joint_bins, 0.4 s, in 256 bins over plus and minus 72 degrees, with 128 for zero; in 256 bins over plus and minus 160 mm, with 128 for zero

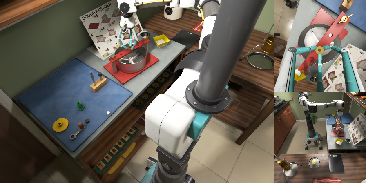R joints 91 64 -96 102 89 -84 41, 565 -393 982, 1 2 -100, 100 -5 1, 24, tips 0 -21 198, 16 7 198, -16 7 198. Torso joints 423. Base. Camera -73 263 1677, 43 -47 -78, -77 -63 -5

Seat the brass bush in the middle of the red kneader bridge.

128 128 128 128 128 128 128 40 128 105 136 151 145 139 105 145 139 128 128 128 128
